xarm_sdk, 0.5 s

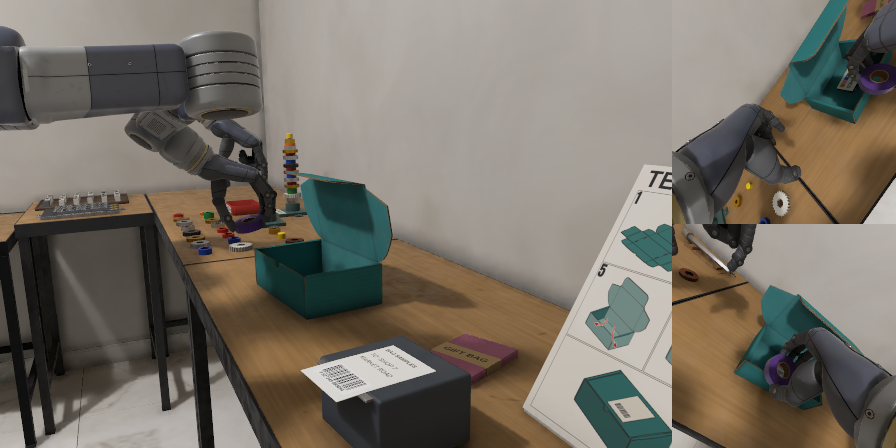R 465 98 903, 22 4 -98, 97 14 22, 46, tips 15 18 124, 21 79 125, 4 79 125, -12 73 122, -28 75 109. L 501 289 951, 0 -1 -100, -92 38 0, 42, tips 15 -8 124, 15 -85 125, 6 -43 74, -10 -40 66, -21 -39 60. Base. Camera 271 -930 1095, 33 92 -20, 94 -34 -3
right.set_servo_cartesian([465.5, 98.5, 902.7, 167.2, -0.2, 98.2])
right.set_gripper_position(411)
right.move_thumb(14.8, 17.5, 124.2)
right.move_index(21.1, 79.2, 125.3)
right.move_middle(4.1, 78.7, 125.4)
right.move_ring(-12.3, 72.6, 121.6)
right.move_little(-27.8, 74.9, 109.4)
left.set_servo_cartesian([500.8, 289.2, 951.1, -179.9, -0.5, -112.5])
left.set_gripper_position(368)
left.move_thumb(14.6, -7.8, 124.3)
left.move_index(15.0, -85.4, 125.4)
left.move_middle(6.2, -43.2, 73.8)
left.move_ring(-9.9, -39.8, 65.9)
left.move_little(-21.0, -38.8, 60.0)
base.move(0.0, 0.0, 0.0)

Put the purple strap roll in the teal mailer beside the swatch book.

right.set_servo_cartesian([500.4, 103.1, 886.2, 165.9, 0.0, 98.2])
right.set_gripper_position(277)
right.move_thumb(16.0, 37.3, 120.2)
right.move_index(20.9, 66.4, 123.4)
right.move_middle(4.1, 70.4, 123.5)
right.move_ring(-12.3, 72.5, 121.7)
right.move_little(-27.7, 74.8, 109.5)
left.set_servo_cartesian([500.3, 288.6, 951.2, -179.9, -0.4, -112.5])
left.set_gripper_position(369)
left.move_thumb(14.6, -7.9, 124.3)
left.move_index(15.0, -85.1, 125.4)
left.move_middle(6.2, -43.3, 73.3)
left.move_ring(-9.9, -39.9, 66.0)
left.move_little(-20.8, -38.7, 60.0)
base.move(0.0, 0.1, 0.0)
